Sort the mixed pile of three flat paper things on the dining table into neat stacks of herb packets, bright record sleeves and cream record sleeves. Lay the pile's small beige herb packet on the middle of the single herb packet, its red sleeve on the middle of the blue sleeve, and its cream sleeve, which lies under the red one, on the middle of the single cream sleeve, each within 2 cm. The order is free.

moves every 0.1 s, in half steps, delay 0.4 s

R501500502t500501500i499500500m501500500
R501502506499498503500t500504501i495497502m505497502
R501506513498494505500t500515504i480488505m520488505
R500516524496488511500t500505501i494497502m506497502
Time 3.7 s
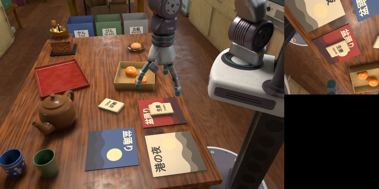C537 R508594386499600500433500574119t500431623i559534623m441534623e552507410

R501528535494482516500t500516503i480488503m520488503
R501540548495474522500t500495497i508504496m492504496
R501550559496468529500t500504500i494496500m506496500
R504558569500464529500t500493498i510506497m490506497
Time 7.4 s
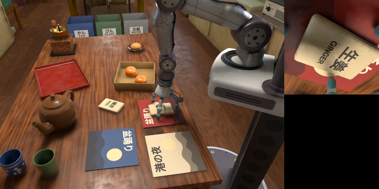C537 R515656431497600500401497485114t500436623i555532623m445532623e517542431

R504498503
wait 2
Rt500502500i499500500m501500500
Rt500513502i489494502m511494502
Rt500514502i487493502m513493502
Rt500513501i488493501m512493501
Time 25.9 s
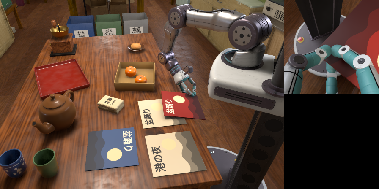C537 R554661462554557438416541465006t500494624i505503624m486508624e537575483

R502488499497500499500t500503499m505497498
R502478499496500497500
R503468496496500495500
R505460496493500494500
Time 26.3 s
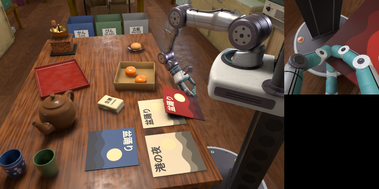C537 R554661462554557438416541465004t500494623i505503624m488507623e537575483

R506456495492500493500t500508495i488493492m511494494
R506452495492500493500t500518488i476486479m523487483
R506448493493500494500t500526479i467481464m531482470
R506446495494500496500t500526479i467481463m530482470
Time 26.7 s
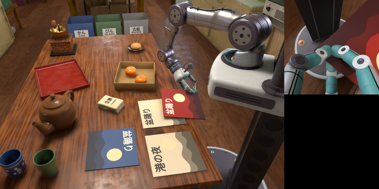C537 R554655462555554436417542463003t500494623i505503624m489506623e537571483

R505448496m529483472
R504458498496500497500i468482464
R502470499
hold
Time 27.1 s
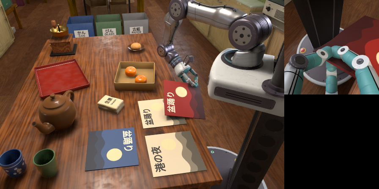C537 R555644460557548434419544461000t500496622i503502623m492505621e537564483

hold
hold
hold
hold
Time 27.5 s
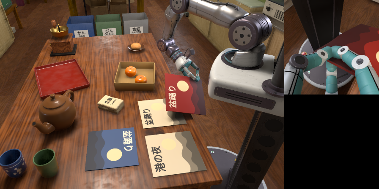C537 R556638460558547433419544461000t500496622i503502623m492505621e537558482

R494492501504498503500
R485484501509494505500
R471472500518490509500
R458462500526488512500
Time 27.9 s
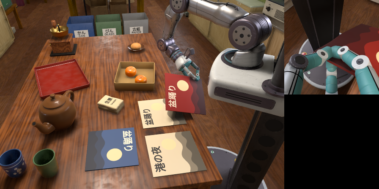C537 R555638460558547433419544461000t500496622i503502623m492505621e537558482

R441448497534484520500
R428438492539482526500
R416432486543484531500
R411434480545490534500
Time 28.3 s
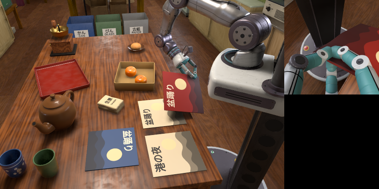C537 R550633460559557443419544461000t500496622i503502623m492505621e534549476

R409438470545496539500
R409444461542502542500
R409454452539510546500
R413464446534520548500
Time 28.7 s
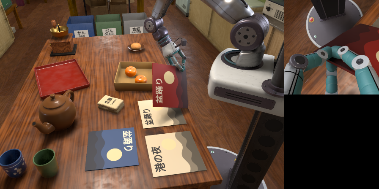C537 R532621458549582471415538464000t500496622i503502623m492505621e533528458

R418476439526528550500
R422484433518536551500
R427494424507542552500
R432502417497548550500
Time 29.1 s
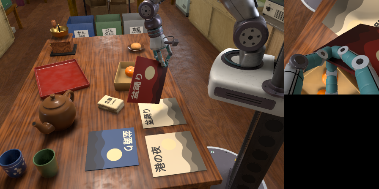C537 R512611447520598494404518478000t500496622i503502623m492505621e539514440

R441512413487550548500
R448518409479552545500
R457524408470552540500
R464526409462550538500
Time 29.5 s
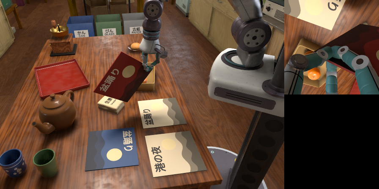C537 R496609431484599501401484506000t500496622i503502623m492505621e543510429

R471532410456548534500
R476534412452546529500
R481536414447544523500
R485536416443540520500
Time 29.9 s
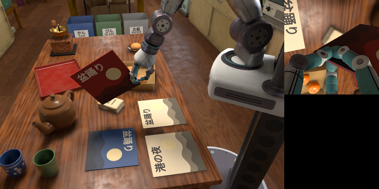C537 R486613413456590494418463544000t500496622i503502623m492505621e539513421

R489538417441538516500
R492540418437534512500t500525480
R495542418435532508500
R498542421434528505500
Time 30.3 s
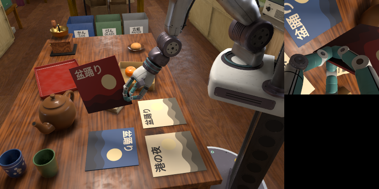C537 R481620395437576481444473578000t500496622i503502623m492505621e532522411

R503540426436524501500
R504536434440520499500
R505530445450514497500
R504522456459510497500
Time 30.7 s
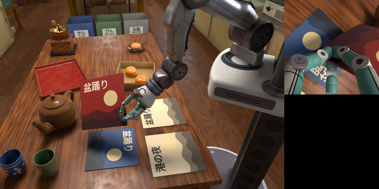C537 R479627377427560466464509593000t500496622i503502623m492505621e525536400

R503516470471506498500
R502510481481504498500
R503504492
R502500499497500499500
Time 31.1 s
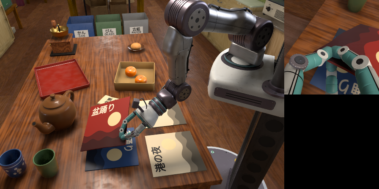C537 R479633365424547456475542587000t500496622i503502623m492505621e523549392

hold
hold
hold
hold
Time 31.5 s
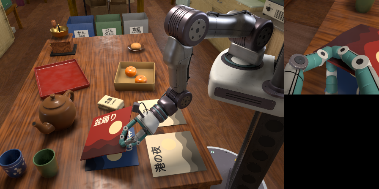C537 R480634362423544453477550584000t500496622i503502623m492505621e523552390

R498498505
hold
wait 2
R501508502t500521484i471484471m525485478
R501516502t500519487i474485476m522487483
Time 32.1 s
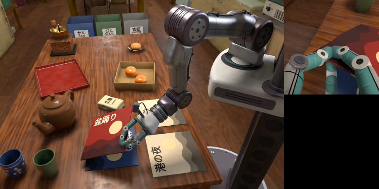C537 R479634362423544453478550584000t500496622i503502623m492505621e523552390

R500530500t500517489i476486479m520488485
R502540499t500515490i478487481m519489487
R504544500503498496500t500515491i479488483m517490488
R505542502506498490500t500514491i480488484m516490489
R506536504510500484500t500513492i481489485
